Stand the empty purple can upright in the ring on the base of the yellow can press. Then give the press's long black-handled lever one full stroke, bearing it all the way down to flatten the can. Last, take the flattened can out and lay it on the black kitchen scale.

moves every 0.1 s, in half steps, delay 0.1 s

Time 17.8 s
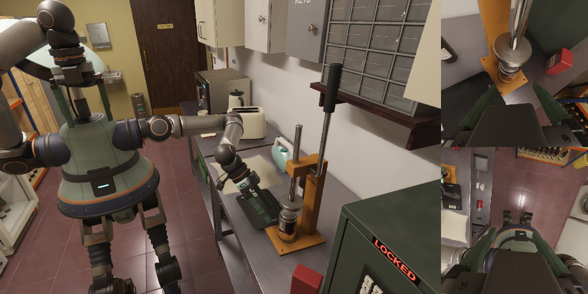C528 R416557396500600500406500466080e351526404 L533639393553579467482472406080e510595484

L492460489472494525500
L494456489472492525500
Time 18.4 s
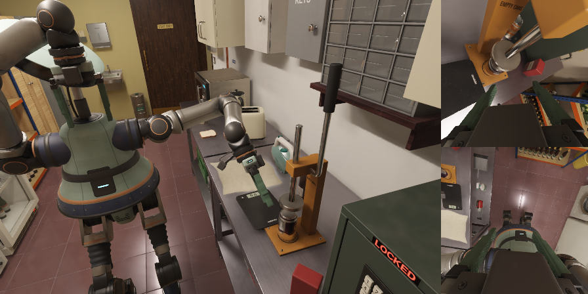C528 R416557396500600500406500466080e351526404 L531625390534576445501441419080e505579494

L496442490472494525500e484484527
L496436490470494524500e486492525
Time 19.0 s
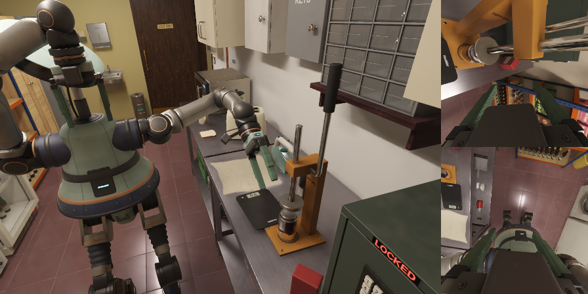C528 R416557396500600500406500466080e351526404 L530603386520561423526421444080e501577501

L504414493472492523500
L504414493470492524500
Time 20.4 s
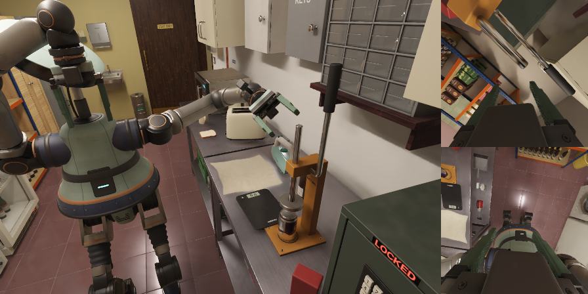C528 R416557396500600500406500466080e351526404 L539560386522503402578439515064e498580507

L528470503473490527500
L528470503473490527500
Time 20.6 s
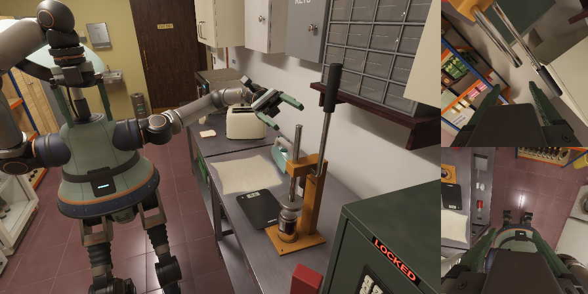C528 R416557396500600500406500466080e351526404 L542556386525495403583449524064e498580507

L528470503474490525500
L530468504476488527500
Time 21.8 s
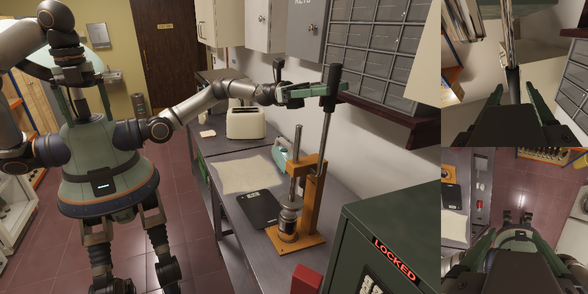C528 R416557396500600500406500466080e351526404 L564539375548474416587500550042e502565488

hold
L500500500
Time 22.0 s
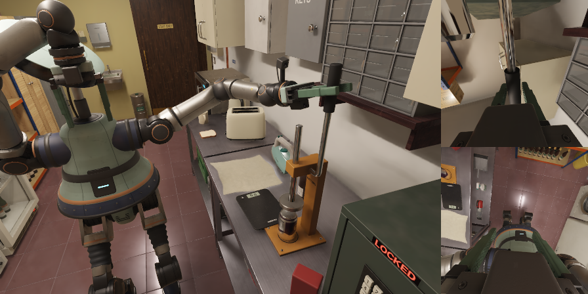C528 R416557396500600500406500466080e351526404 L564538374548474416587500549024e503565487

hold
hold
L480500494503500492500
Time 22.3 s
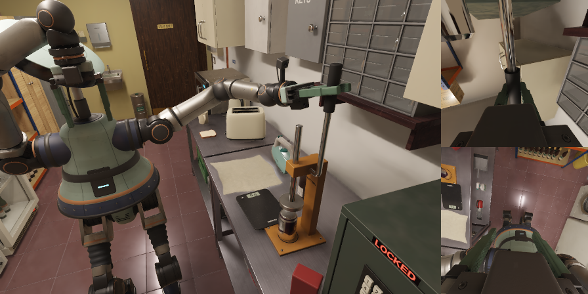C528 R416557396500600500406500466080e351526404 L564538374548474416587500550024e503565487

L459502490506500480500
L436506484509500472500
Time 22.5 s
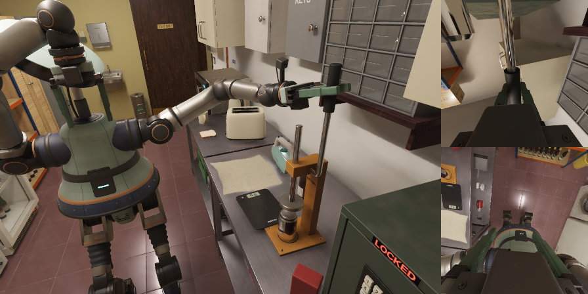C528 R416557396500600500406500466080e351526404 L562538373547473416587495550024e502564488

L425510481509500466500
L421516480509500463500
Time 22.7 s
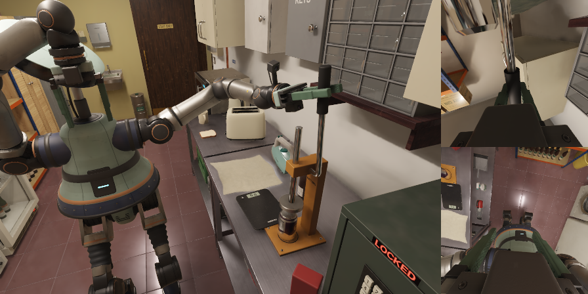C528 R416557396500600500406500466080e351526404 L555539372544470415585484550024e501563489

L422522481510500465500e487478501
L425528481510500465500e489478497
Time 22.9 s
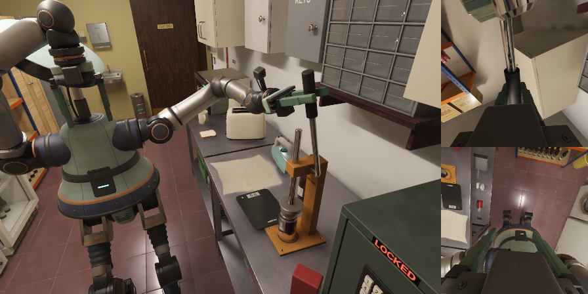C528 R416557396500600500406500466080e351526404 L547541370539467414582470549024e500560489

L428532481509500466500e493484496
L431538481509500466500e497488492
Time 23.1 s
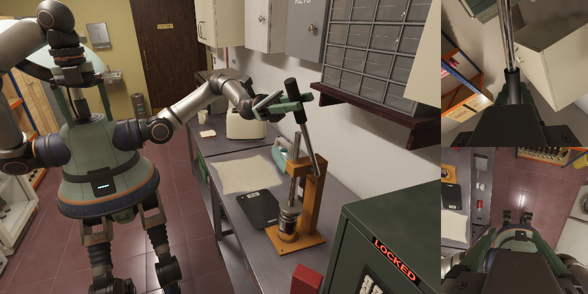C528 R416557396500600500406500466080e351526404 L539543368535466413577457548024e499558488

L432542483510502465500e497488489
L436546484510502465500e500492486
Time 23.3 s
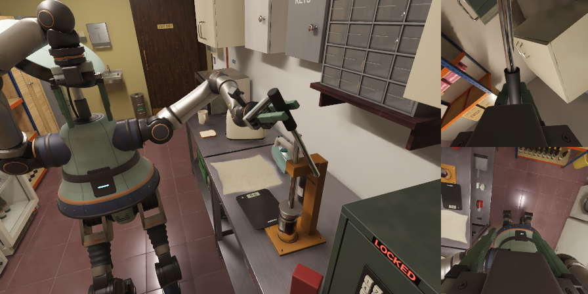C528 R416557396500600500406500466080e351526404 L532547366530464412570446546024e499557487

L439552484510500465500
L442556484510500465500
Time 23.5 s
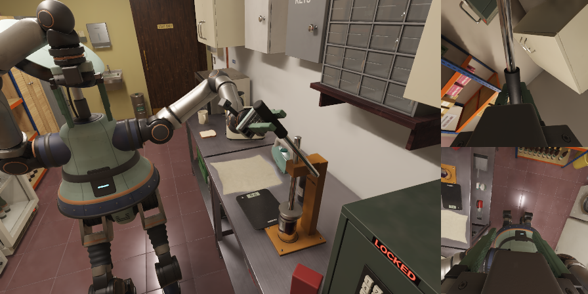C528 R416557396500600500406500466080e351526404 L525552364525464410562435544024e499556485

L443564486511502466500
L449566486510500465500
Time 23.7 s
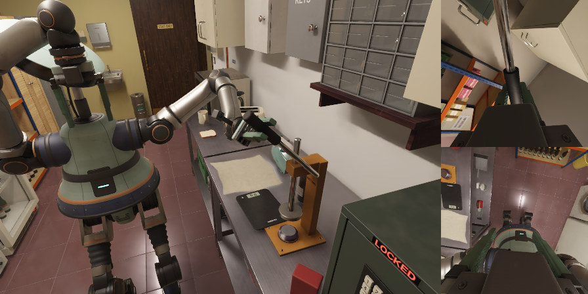C528 R416557396500600500406500466080e351526404 L519558363520464409552425541024e499556483

L455568489510500465500
L460570489510500465500e510504470
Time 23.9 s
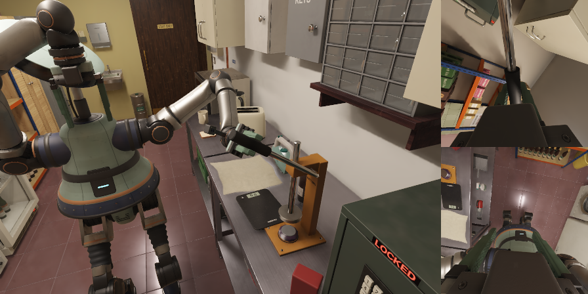C528 R416557396500600500406500466080e351526404 L514565361515465408542417538024e501557481

L465574490510500465500e510506467
L472576491510500465500e511512469
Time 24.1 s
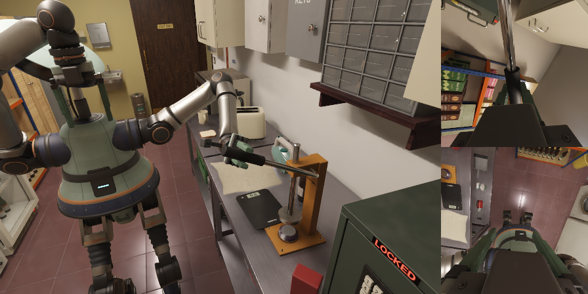C528 R416557396500600500406500466080e351526404 L510573360511467406529411535024e502557477

L476576493510500465500e513516470
L483578494510500465500e513518470
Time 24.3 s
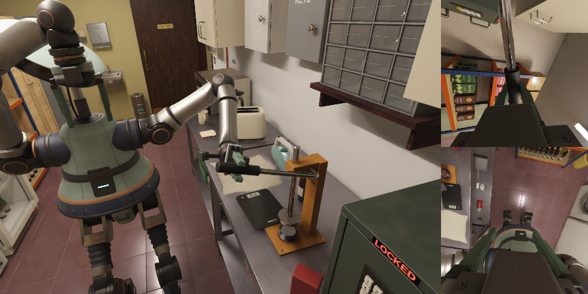C528 R416557396500600500406500466080e351526404 L507581359506469405517407532024e503559474

L487580496510500465500e513520468
L493582496511500466500e511520469
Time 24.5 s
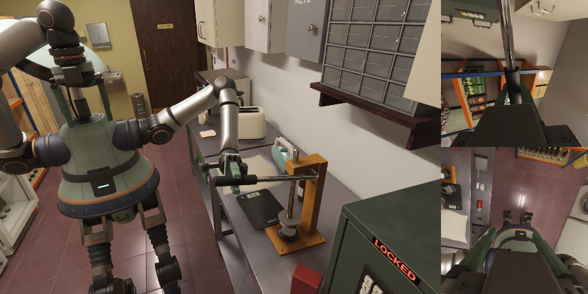C528 R416557396500600500406500466080e351526404 L505589359502471404504404529024e504561471

L499582499511500466500e511522469
L506584500510500465500e511524469
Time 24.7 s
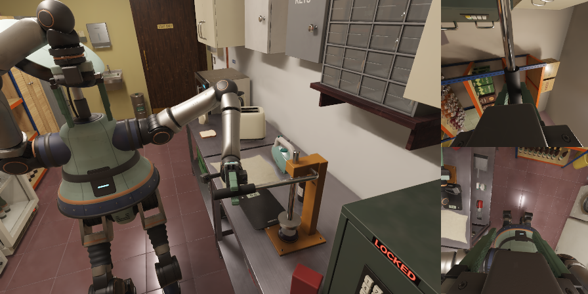C528 R416557396500600500406500466080e351526404 L504597359498475403491404525024e506563468

L511584500510498465500e510526470
L517586503511498463500e509526472
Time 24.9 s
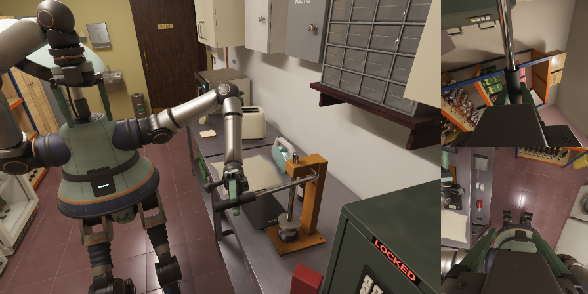C528 R416557396500600500406500466080e351526404 L505605359495479402478405522024e507566464

L523582503510498465500e509524472
L527578504511498466500
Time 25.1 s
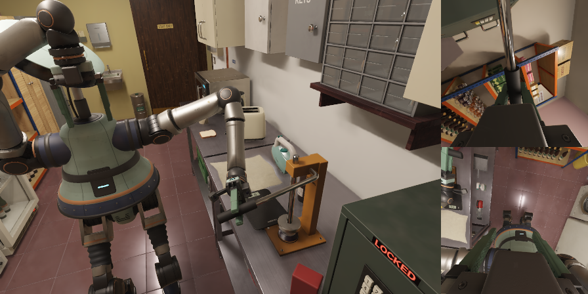C528 R416556396500600500406500466080e351526404 L506614360492483402465408518024e508568461

L533576504511498466500
L535570507510500467500
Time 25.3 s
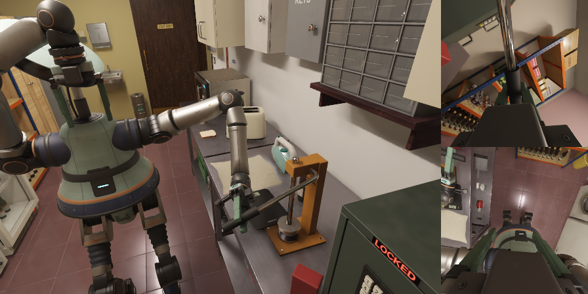C528 R416557396500600500406500466080e351526404 L509621360491487401454413515024e508571459

L537562506510498470500
L534552506509498477500
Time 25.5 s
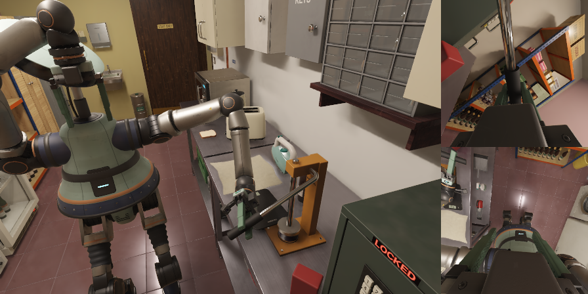C528 R416557396500600500406500466080e351526404 L512628361489492401444418513024e509573457

L527540504507498482500
L518526501
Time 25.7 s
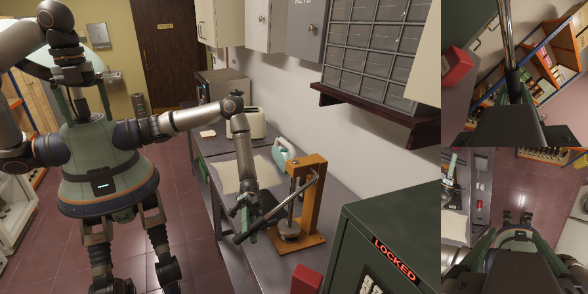C528 R415556396500600500406500466080e351526404 L514631362488494401438423513024e509574456

hold
L518528501507496499507
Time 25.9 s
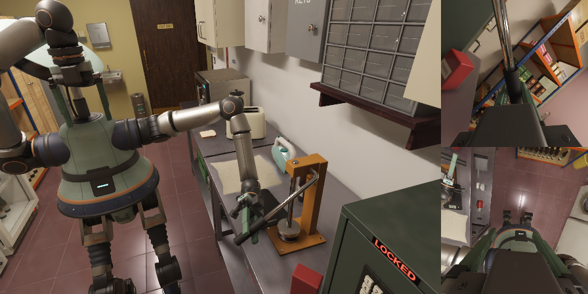C528 R415556396500600500406500466080e351526404 L514631362488494401436425513025e509574456

hold
hold
hold
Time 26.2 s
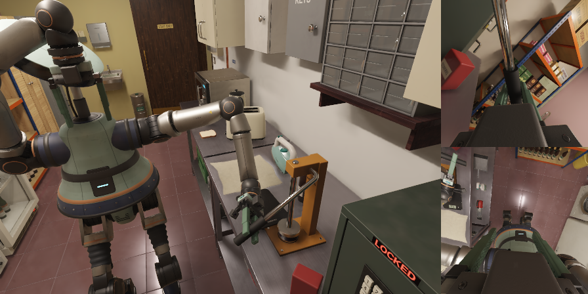C528 R415556396500600500406500466080e351526404 L514631362488494401435425513025e509574456

hold
L508510500503496508500
L497492497501496518500e497490506
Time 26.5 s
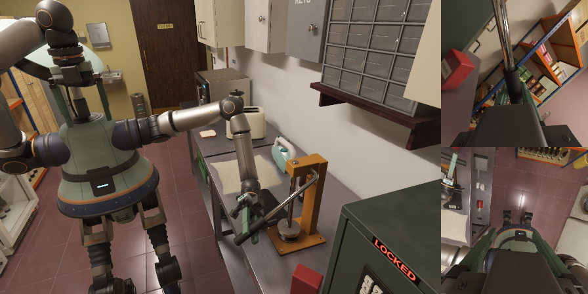C528 R415556396500600500406500466080e351526404 L514631362489494401437423512024e509574456

L482464493497498528500
L472440491494500534500
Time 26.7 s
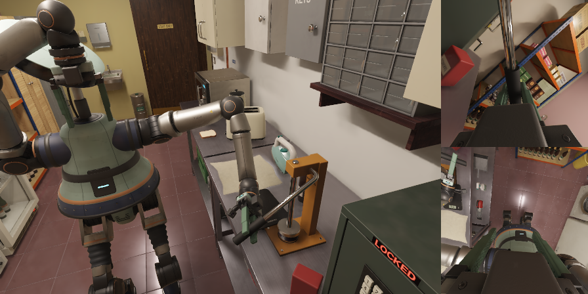C528 R416557396500600500406500466080e351526404 L512627361490492401445418513024e508572458

L473434490493500535500
L479434493493500535500e494478523
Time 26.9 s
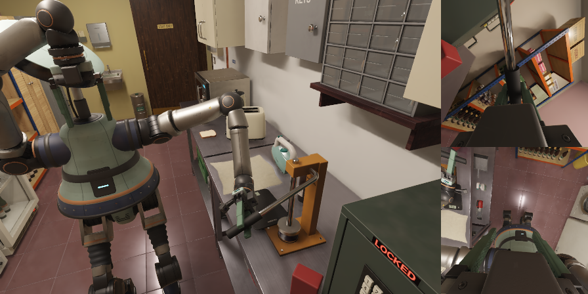C528 R416556396500600500406500466080e351526404 L508620360491487401456411515024e508569461

L483430494491500537500e493476521
L487428496491500537500e493478524
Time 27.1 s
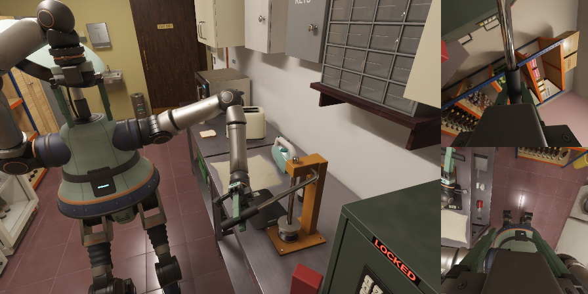C528 R416556396500600500406500466080e351526404 L506612359493483402468407518024e507566463

L493428496491500537500e493480527
L497426497491500537500e491482528
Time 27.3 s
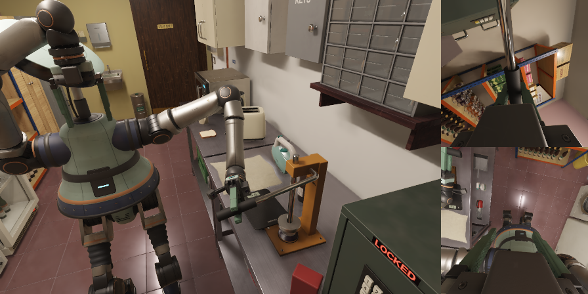C528 R416557396500600500406500466080e351526404 L504604359496479402481404522024e506564466

L503424497491500537500e490482530
L507426499491500537500e490482530
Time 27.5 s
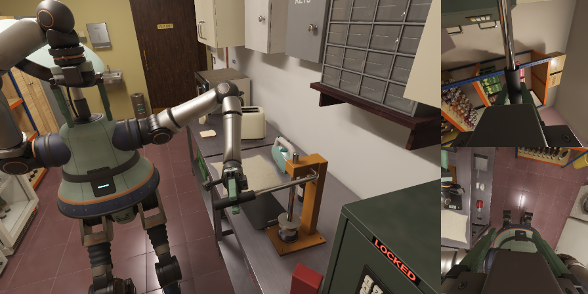C528 R416556396500600500406500466080e351526404 L504596359499475403493403525024e505562469

L513426501490500538500e490484530
L518426501491500537500e490484530
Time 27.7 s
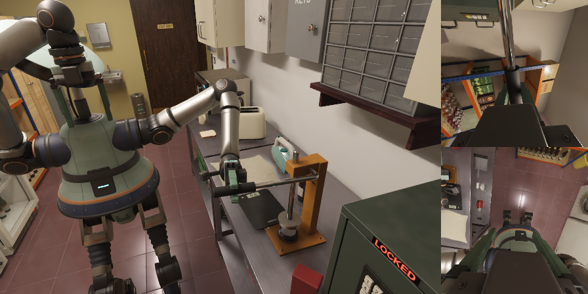C528 R416556396500600500406500466080e351526404 L505587359503472404506404529024e504560472

L523426503491500537500e490486530
L527428504490502538500e490488530
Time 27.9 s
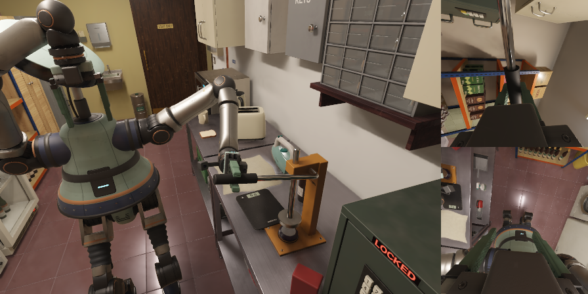C528 R416556396500600500406500466080e351526404 L507579360507469405519407532024e502558476

L533432504490502538500e490492530
L538432507490500538500e490494527
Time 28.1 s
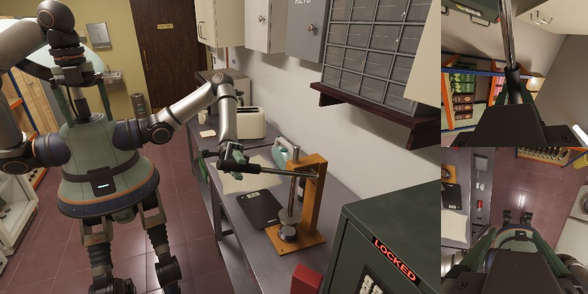C528 R416556396500600500406500466080e351526404 L510572360510467406531412535024e501557479

L544436507491500537500
L548438509490500538500
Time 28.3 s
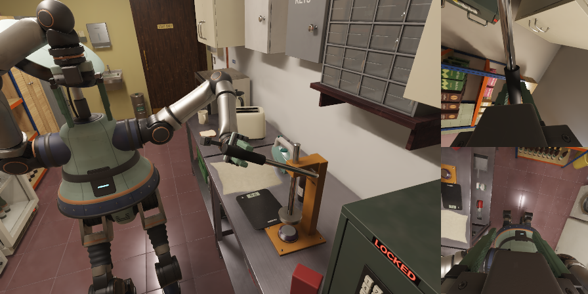C528 R416556396500600500406500466080e351526404 L514564361515465408542418538024e500556482

L552442510491500540500
L555446510491500540500
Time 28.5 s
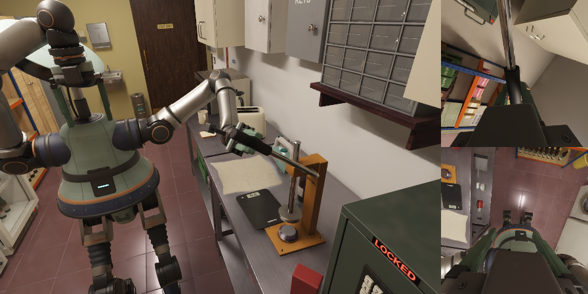C528 R416556396500600500406500466080e351526404 L519558363520464409553426541024e499556484

L559448511490500538500
L564452513490500538500
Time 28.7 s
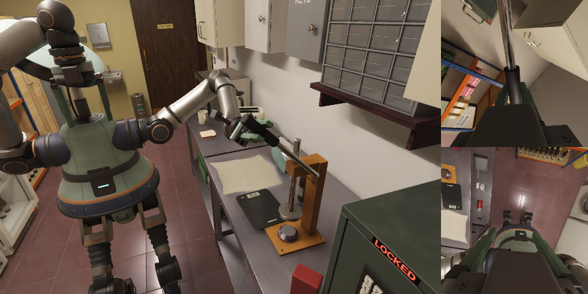C528 R416556396500600500406500466080e351526404 L525552364525464410562435543024e499557486

L566458513490500538500e500506511
L569462513491500540500
